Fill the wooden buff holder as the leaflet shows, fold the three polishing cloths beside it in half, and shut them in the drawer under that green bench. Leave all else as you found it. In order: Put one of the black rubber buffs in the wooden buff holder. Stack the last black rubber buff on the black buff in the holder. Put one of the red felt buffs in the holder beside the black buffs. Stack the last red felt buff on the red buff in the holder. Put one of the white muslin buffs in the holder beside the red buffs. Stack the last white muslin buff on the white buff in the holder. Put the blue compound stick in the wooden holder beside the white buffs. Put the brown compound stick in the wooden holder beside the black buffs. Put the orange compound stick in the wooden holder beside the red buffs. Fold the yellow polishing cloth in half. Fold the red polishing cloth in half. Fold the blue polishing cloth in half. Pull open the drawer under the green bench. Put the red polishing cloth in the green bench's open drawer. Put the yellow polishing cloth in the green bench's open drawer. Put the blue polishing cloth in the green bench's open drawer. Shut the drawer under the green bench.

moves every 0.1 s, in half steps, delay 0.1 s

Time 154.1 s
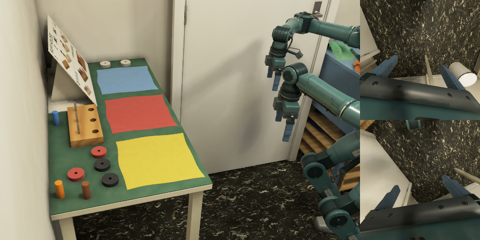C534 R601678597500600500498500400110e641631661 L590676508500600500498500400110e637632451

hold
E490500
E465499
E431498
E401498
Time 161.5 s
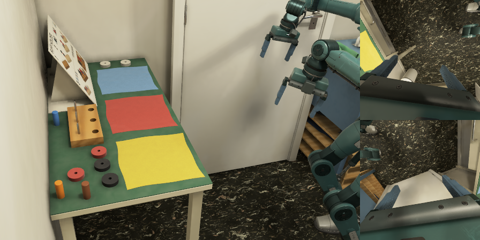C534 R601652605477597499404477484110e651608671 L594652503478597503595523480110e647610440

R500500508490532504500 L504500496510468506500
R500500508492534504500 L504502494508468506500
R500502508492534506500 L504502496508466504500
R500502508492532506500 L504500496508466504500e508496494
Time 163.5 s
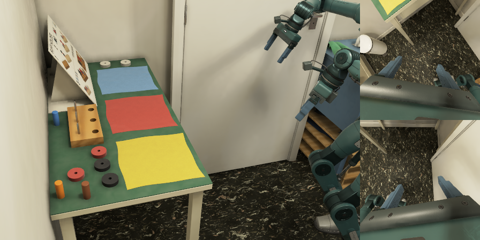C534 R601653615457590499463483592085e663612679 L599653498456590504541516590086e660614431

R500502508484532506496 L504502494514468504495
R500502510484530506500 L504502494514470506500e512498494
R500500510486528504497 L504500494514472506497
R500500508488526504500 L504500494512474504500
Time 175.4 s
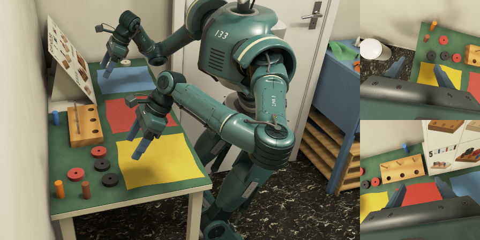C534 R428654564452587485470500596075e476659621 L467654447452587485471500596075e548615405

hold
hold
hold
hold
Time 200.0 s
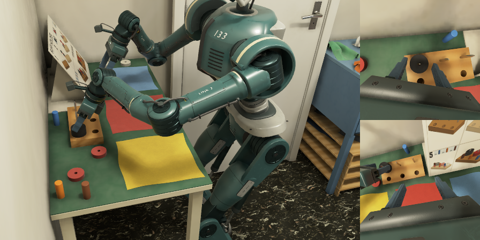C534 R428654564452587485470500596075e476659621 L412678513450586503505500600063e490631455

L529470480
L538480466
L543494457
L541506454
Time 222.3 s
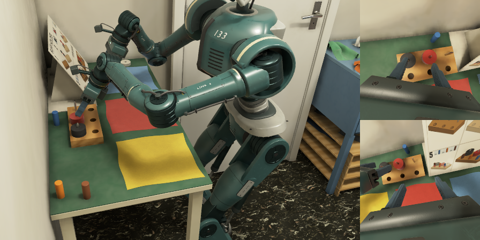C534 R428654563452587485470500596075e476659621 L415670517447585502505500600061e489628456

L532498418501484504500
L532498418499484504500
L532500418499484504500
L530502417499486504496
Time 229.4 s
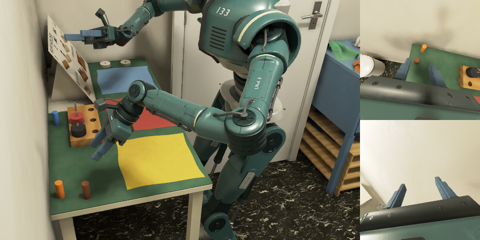C534 R409608539431473433429539558075e474610646 L441656446438577482471500596047e534610411

R439544630502564494500e510486514
R452550636506566494500e510488514
R465550640509566492500e510488514
R480550638513562493500e509488511
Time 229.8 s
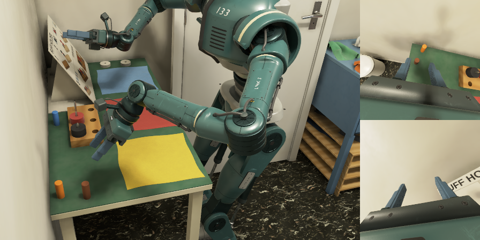C534 R397618567407477472465540585075e477607649 L441656446438577482471500596047e534610411

R493546638515560492500e511488512
R505542633518560491500e509488511
R515538626518556491500e508490509
R525534617518552491500e508492509
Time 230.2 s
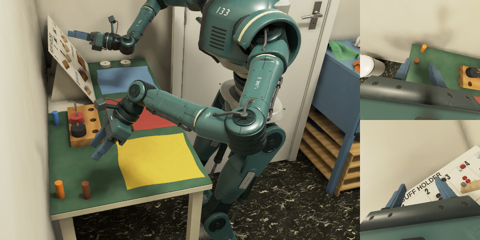C534 R396628597402484514509529595075e479604651 L441656446438577482471500596047e534609411

R530528606518548491500e508492509
R535522597518544491500e506492506
R535516582518540491500
R534512571515534492500
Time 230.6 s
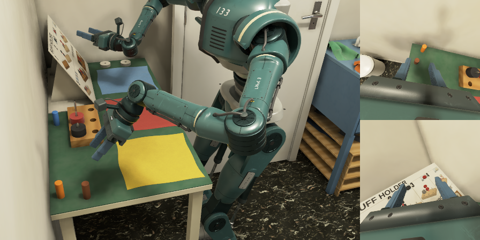C534 R403634619411487544542514589075e481603653 L441656446438577482471500596047e534609411

R534510559513528493500
R531508549511526493500
R524504537508520494500e500496500
R519502527508514496500e498494499
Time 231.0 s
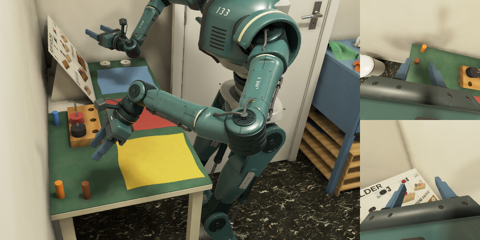C534 R409636632421487560561503580075e482602654 L441656446438577482471500596047e534609411

R514500517505510497500
R506500508
R501500503 L500498500
hold
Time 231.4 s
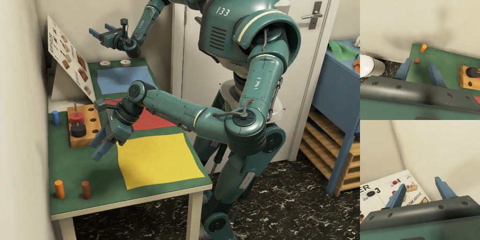C534 R411636635425486564565500576075e482602654 L441656446438577482471500596047e534609411

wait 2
R500502494499500497500
R502504486497498495500
R501506475494496492500
R502510467493494489500
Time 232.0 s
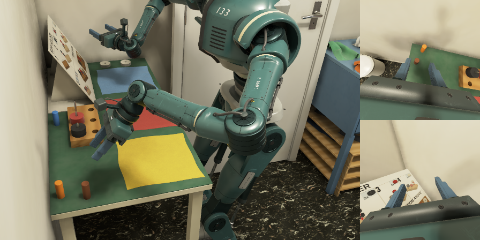C534 R412637633424489564564499576075e482602654 L441656446438577482471500596047e534609411

R503512457491494487500
R505514451490494484500
R506514441487492481500
R506516435486490479497
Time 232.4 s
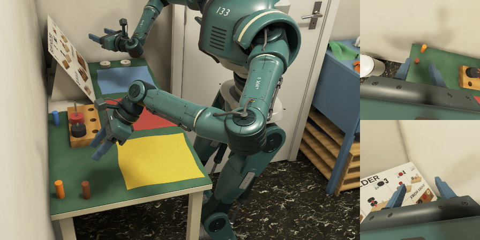C534 R413640623421502561561498579075e479603652 L441656446438577482471500596047e534609411

R507518431486490479500
R507520431486490479500
R507520431486490479500e472504475
R507518431486490477500
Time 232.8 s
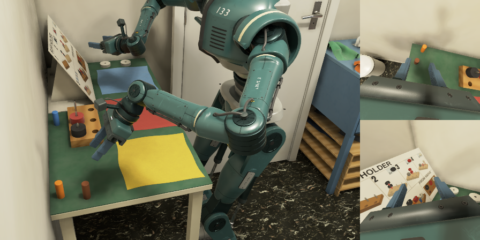C534 R414644609418521553554498584072e474605647 L441656446438577481471500596047e534609411

R509518431486490477500
R509518431486490479500
R509518430486492479500
R509518431486492477500
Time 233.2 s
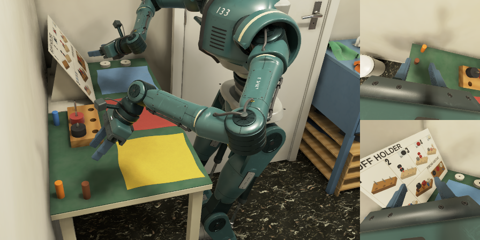C534 R416647594420539544548498588072e468607640 L441656446438577481471500596047e534609411

R508516440488492479500
R507512452488492484497
R506510460491494487497
R504508468493496489500
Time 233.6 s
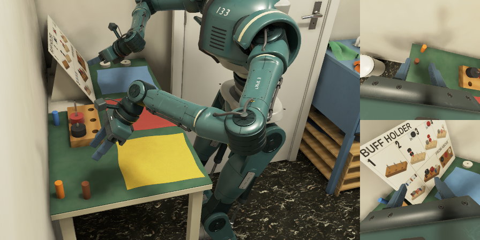C534 R418650582424554536542499591069e465609635 L441656446438577482471500596047e534609411

R503506478495496494500
R502504486497498497500
R502502492499498497500
hold
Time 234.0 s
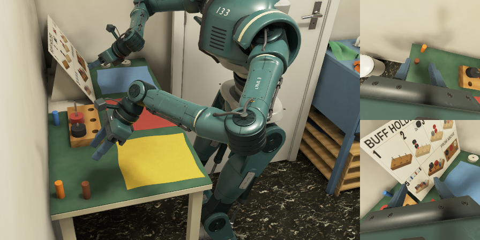C534 R419652577426558533541500591069e463609633 L441656446438577482471500596047e534609411

hold
hold
Re506516500
Re518544502
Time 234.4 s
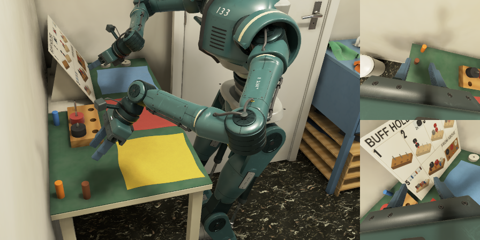C534 R419652577426559532540500592069e464610634 L441656446438577482471500596047e534609411

R500502500e525558501
R500502500e528560498
Re529560494
Re532560491
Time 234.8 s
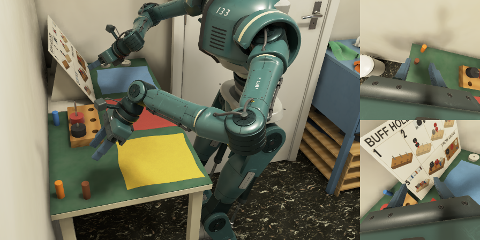C534 R418652577426559532540500592069e470623633 L441656446438577482471500596047e534609411

R500500500e533560487
Re534562483
R501500498e538564478
Re542564473
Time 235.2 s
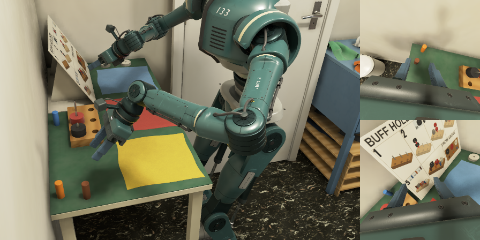C534 R418652577426559533540500592069e477636630 L441656446438577482471500596047e534609411

R501500498e544562467
Re545562462
Re549560457
R501500498500498500500e551558449
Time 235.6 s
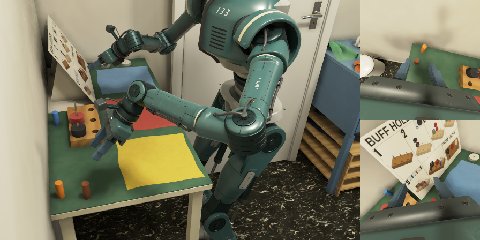C534 R418652577426559533541500591069e487649622 L441656446438577482471500596047e534609411

Re553554443
Re554550435
R498500499e554544429
Re555538423
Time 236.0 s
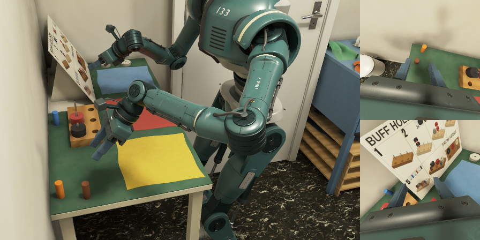C534 R418651577426559532540500592069e499660608 L441656446438577482471500596047e534609411

R501500498e555530417
Re554522414
R501500498e535512440
Re516506476
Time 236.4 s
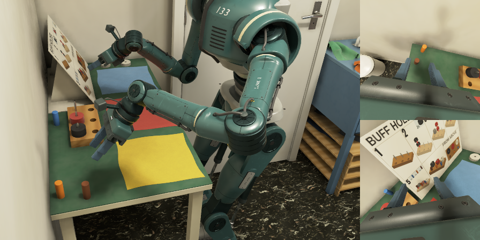C534 R419652577426559532540500592069e509665592 L441656445438577482471500596047e534609411

hold
hold
R500500500
R499500502
R499502510498502499500
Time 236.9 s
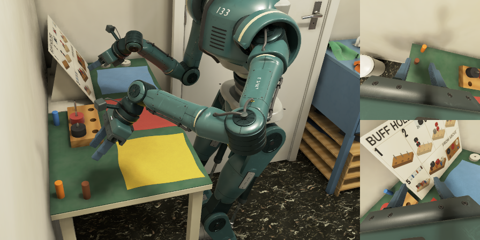C534 R418652577426559533540500592069e509665591 L441656446438577482471500596047e534609411

R498504518498506499500
R499508529499508497500
R498510539497510495500
R498512547495514494500
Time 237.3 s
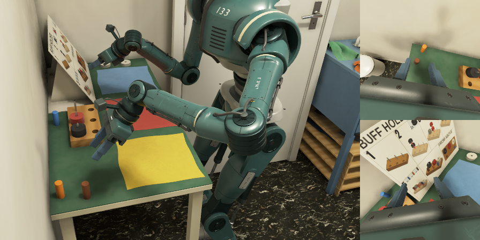C534 R418653583429561536545501589069e509665593 L441656446438577482471500596047e534609411

R499512558495518494500
R498516568495520494500
R497518577496522492500e499500510
R499520579494522492500e495498509
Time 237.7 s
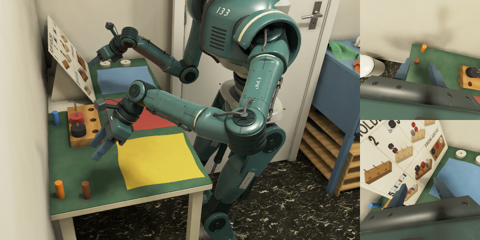C534 R418656597438565543558501582069e508665596 L441656446438577482471500596047e534609411

R499518577494522492500e492498512
R499518579496522492500e487496515
R497518579495522494500
R497520579494524494500
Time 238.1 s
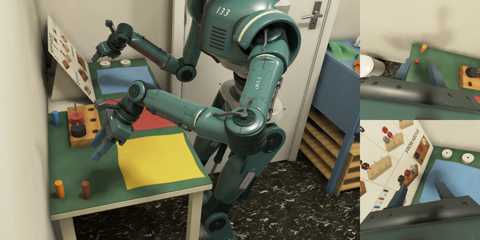C534 R417661614449570550570501571069e506664599 L441656446438577482471500596047e534609411

R497522577494522492500
R495524576495520494500
R494528574495518496500
R495530572493516496500e490494514
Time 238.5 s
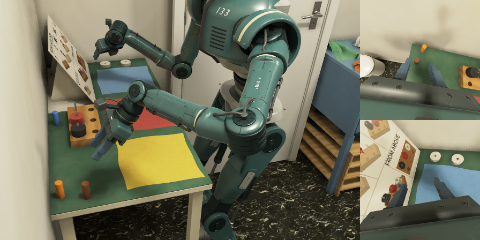C534 R416666631460574553580501559069e503663603 L441656446438577482471500596047e534609411

R493532571493514496500e488494513
R493532571495514496500
R493532571495514496500
R495532572495516496500
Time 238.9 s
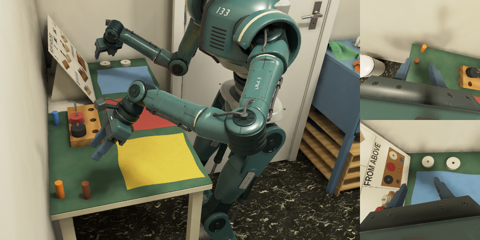C534 R415673646468578554586500551069e500661607 L441656446438577482471500596047e534609411

R494532567494516498500
R495528557494512498500
R495524549497510497500
R496518539496508499500
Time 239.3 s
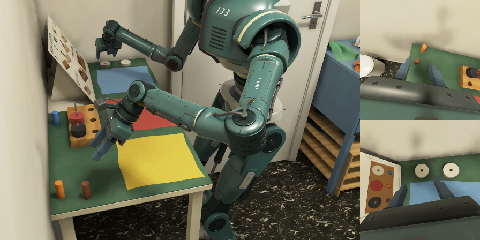C534 R413679659475581553591500542069e496658611 L441656446438577482471500596047e534609411

R497514530496506499500e486492504
R497510522498504499500
R498506514500504500500
hold
